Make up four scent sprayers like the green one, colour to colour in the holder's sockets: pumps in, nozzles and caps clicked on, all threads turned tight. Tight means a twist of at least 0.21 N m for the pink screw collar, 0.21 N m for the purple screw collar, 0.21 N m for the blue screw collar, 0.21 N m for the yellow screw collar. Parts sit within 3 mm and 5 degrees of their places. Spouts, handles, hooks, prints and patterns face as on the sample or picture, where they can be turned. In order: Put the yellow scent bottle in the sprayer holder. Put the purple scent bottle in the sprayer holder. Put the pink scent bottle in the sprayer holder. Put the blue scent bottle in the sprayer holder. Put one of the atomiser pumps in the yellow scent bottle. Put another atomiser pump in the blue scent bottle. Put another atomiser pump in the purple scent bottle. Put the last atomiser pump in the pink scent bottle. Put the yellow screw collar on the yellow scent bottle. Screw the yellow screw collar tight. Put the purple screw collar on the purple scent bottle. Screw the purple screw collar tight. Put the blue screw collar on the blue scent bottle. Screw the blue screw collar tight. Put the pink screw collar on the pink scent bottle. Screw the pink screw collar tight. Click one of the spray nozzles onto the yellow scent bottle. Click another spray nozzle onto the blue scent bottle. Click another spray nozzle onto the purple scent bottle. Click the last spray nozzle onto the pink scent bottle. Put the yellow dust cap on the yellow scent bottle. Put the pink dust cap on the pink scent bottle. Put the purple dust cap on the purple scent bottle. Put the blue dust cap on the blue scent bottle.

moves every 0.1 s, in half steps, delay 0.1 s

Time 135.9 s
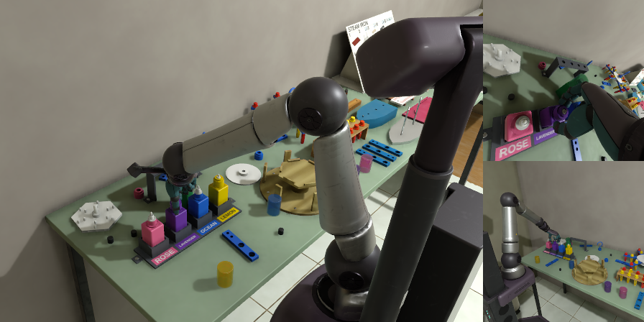C534 R466693481501600499464501593037t515520625i523573626m506573625r490541566l479540559e541587423

R503498499501410503500
R502498501499420502500l500499501
R501496503499426502500
R503496503499430502500
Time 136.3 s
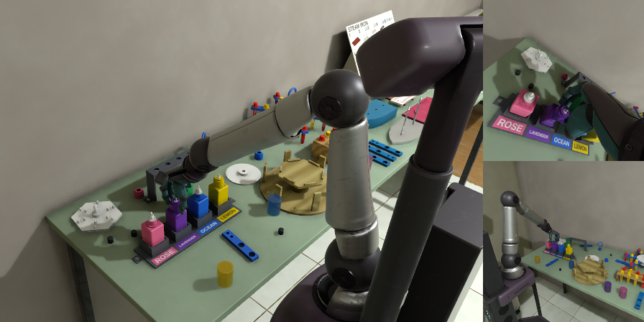C534 R466693480501600500428501570037t515520625i523573626m506573625r490541566l479539559e548586429

R503496503501428503500e552512582
R504496502501426503500
R502496501499422502500e557528602
R500496500499410502500
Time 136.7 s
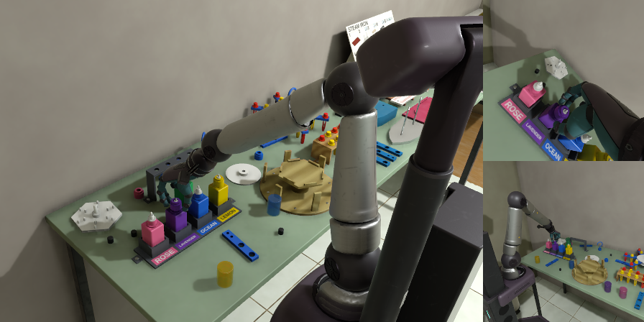C534 R467693480501600500407501536037t515520625i523573626m506573625r490541566l479539560e557589443

R500496500499398502500
R502494501498388504500
R504494502498382504500
R504496502498380504500
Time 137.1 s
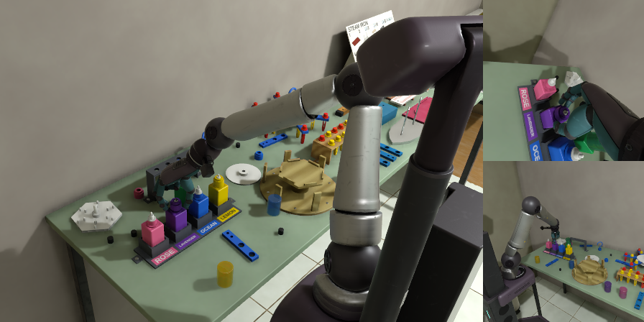C534 R466693480501600500402501481037t515520625i523573626m506573625r490541566l479539560e566600465

R504498502499380502500
R502500501499380502500
R502500501500380500500
R503502499500382500500
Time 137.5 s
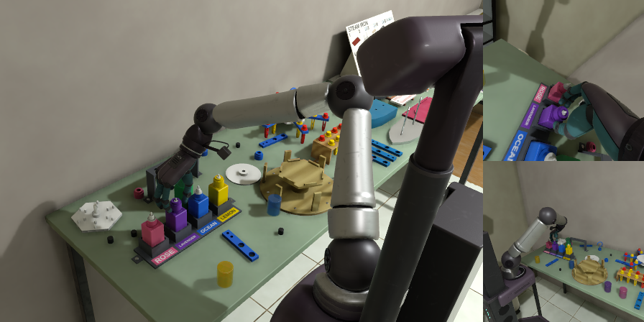C534 R466692481499600500435500424037t515520625i523573626m506573625r490541566l479539560e561615481

R503502499501382498500
R503500499501394498500
R501500498501412498500
R501498498499440497500
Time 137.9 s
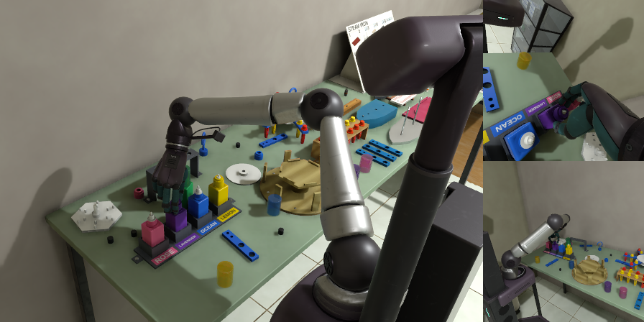C534 R467692481499600500492500400037t515520625i523573626m506573625r490541566l479539560e548625486

hold
hold
R503500499
hold
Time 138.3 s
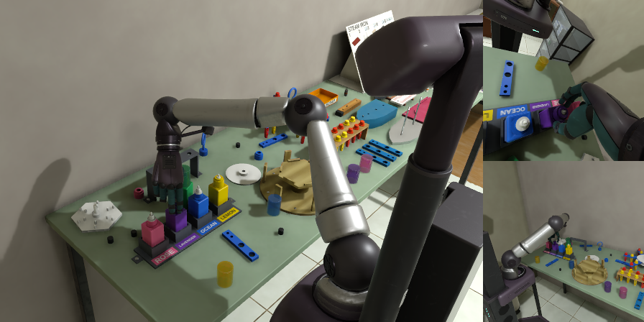C534 R467692481500600499512499401037t515520625i523573626m506573625r490541566l479539560e544627486

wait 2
R503498499502502501500t500505500i500494500m500496500
R502498501502504501500
Rt500505500i500494500m500496501
Rt500505500i500494500m500496501
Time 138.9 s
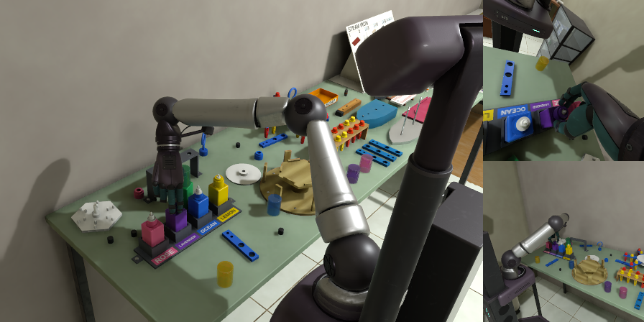C534 R467692481500600500511500401029t515524625i523567626m506570625r490541566l479539560e544627486

Rt500505500i500494500m501495500
R501498498500502500500t500499500i500499500m501494500
R501498498500512500500m500494499
R503500499500526500500t500508498i499494498m500497499r500500499l500501499
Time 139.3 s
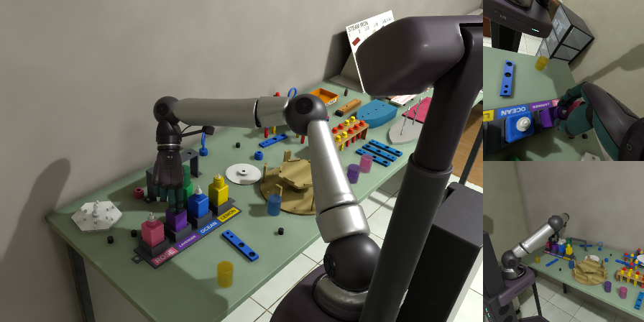C534 R467692481500600500510500400026t515525625i524565626m507565626r490541566l479539560e544627486

R503500499502552501500t501517496i499492498m499497498r500500497l501500497
R503500499502576501500t501515497
R503500499502598501500t503514497m500496498r500500497l501501497
R503500499499610502500t503514497i499491498m500494498r500500497l501501497
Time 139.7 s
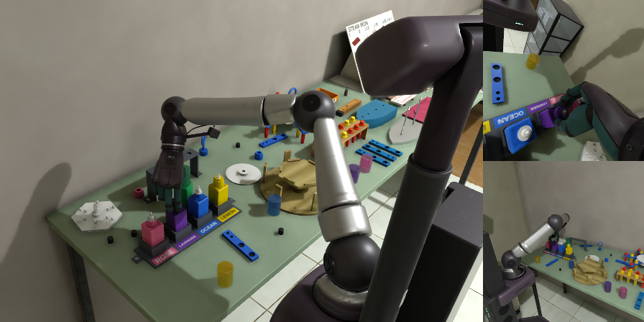C534 R467693481500600501473501404023t514527624i524564626m506566625r490540563l479539557e553621485

R502500501499616502500t503516496i499490497m500493497
R500500500499618502500t503518495i498489497m499492497r500500497l500500498
R500500500500618500500t503519495r500500497l500500498
R502500501500618500500l500500498
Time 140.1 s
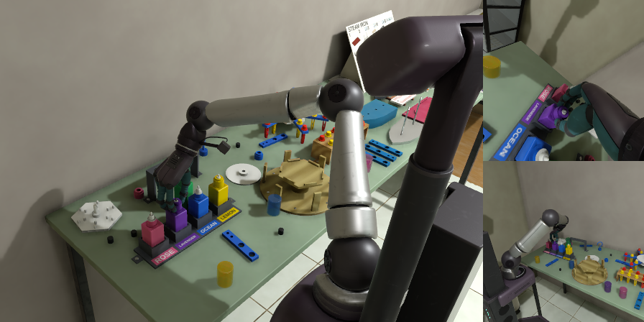C534 R466693481501600501425501433022t514527625i524564626m506565625r491540560l479540554e564608475

R502500501502618501500t503516496i498491497m500494498r499501497l500500498
R502500501502618501500t503513497i499492498m500495499l500501498
R502500501502612501500
R502500501502606501500t502515496i499491497m500494498r500501499
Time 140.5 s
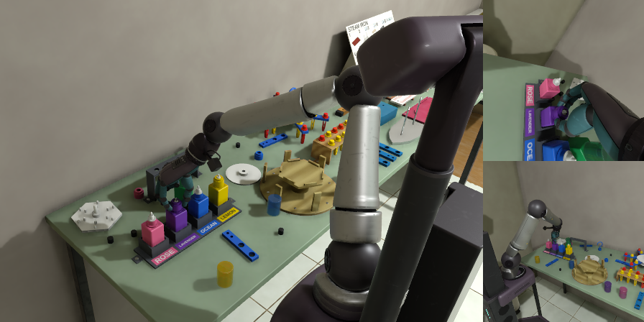C534 R466693481502600500400502501023t515527625i524564626m506565625r490541557l479541552e562594456

R502500501501594503500t502517495i498490497l500501499e439452371
R502500501501580503500t502519494i498489496m500493497r500501499e446468391
R502498501502570501500i498489497r500501499e451480410
R502498501502564501500
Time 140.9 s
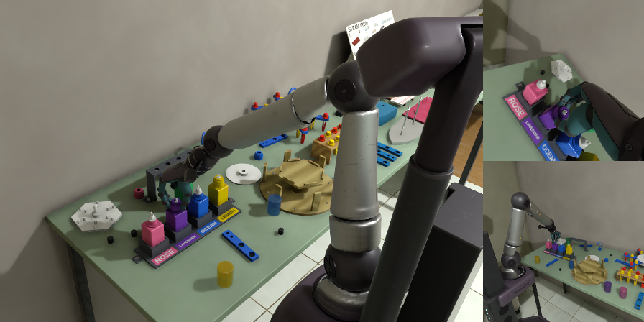C534 R466693481501600499412501547022t515527624i524564626m506565625r490542556l478542551e553587437

R502498501503562499500
R502500501502562501500
R502498501502564501500
R502498501500570500500
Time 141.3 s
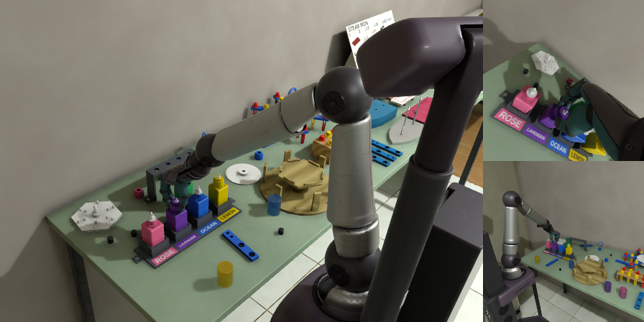C534 R466693481501600499430501571022t515527624i524564626m506565625r490543556l478542551e546586426

R504498502501584498500e451508462
R501498503503600499500
R501498503503612499500
R502498501502618501500
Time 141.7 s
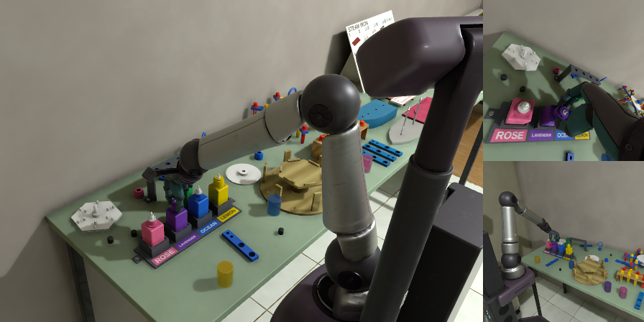C534 R466693481501600499478501598022t515527624i524564626m506565625r490543556l478542551e537588420

R502500501502620501500
R503500499502620501500
R503500499501618498500
R503500499501618498500
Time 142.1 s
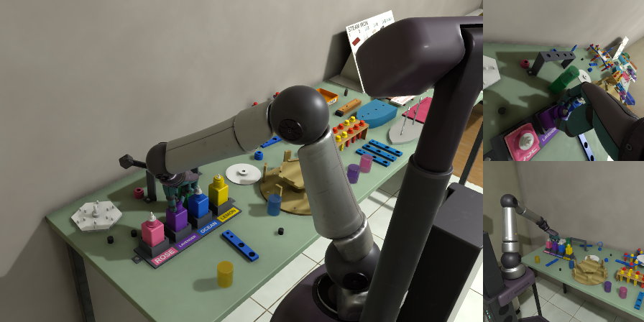C534 R466693481500600499536501593022t515527624i524564626m506565625r490543556l478542551e523594419

R504500500500618500500t504518495i498488496
R503500499500616500500
R503500499498602499500
R503500499498584499500e454544537
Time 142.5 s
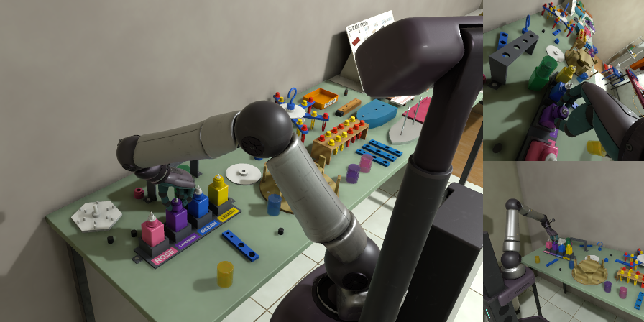C534 R466693481499600500585500552022t515527624i524564626m506565625r490543556l478542551e510603422

R503498499498554499500
hold
hold
hold
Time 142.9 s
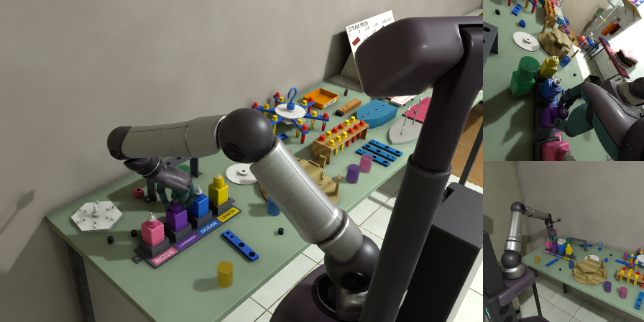C534 R466693481500600500597500524022t516527624i524564626m506565625r490543556l478542551e507606425

hold
Rt502514496i498491497m500495498
R503498499500496500500t501505499i499497499m500498499
Rt500499500i500501500m500501500
R503498499499496502500t500497500i500503500m500503500
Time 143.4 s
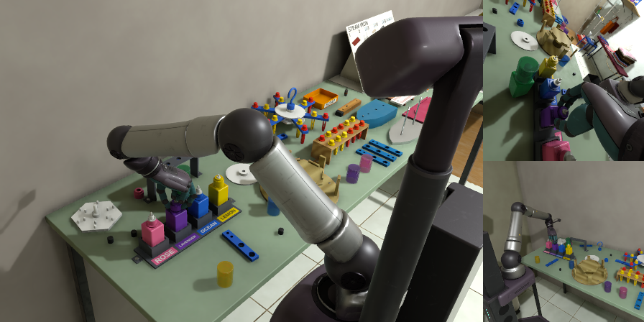C534 R466693481500600500597500525024t516526624i524565626m506566625r490543556l478542551e507606425

R502498501499488502500t500495500i500505500m500505500
R504498502500474500500t500493500i500509500m500508500r500500503l500499504
R504500502500446500500t500496500i500507500m500505500r500499504l500499503
R504500502500422500500t500499500i500503500r500498507l501498506
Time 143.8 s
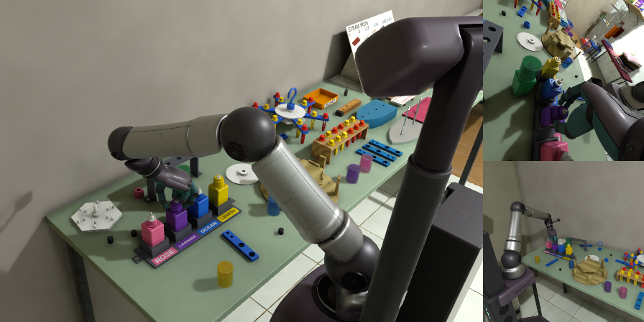C534 R466693481500600499590500543039t515520624i524574626m506573625r490542559l478541554e509604424

R503498499500402500500r500499504l500500503
R503498499500390500500r500500504l500500503
R503498499500384500500r500500502l500500502
R503498499500382500500r500500502
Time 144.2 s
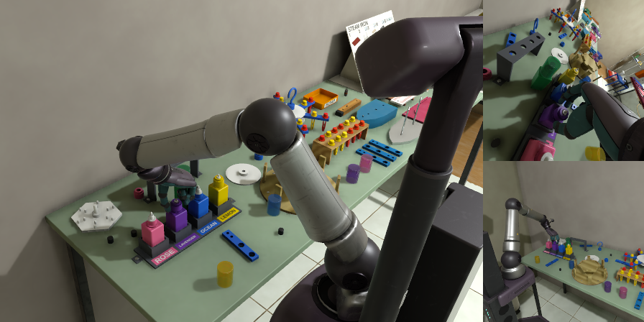C534 R466693481501600499550501587037t515521624i524573626m506573625r490541564l478540558e519596419

R503498499501382503500r500500502
R503498499501382503500r500500502l500500501
R502498496499382502500r500499501
R502498496500384500500r500499501
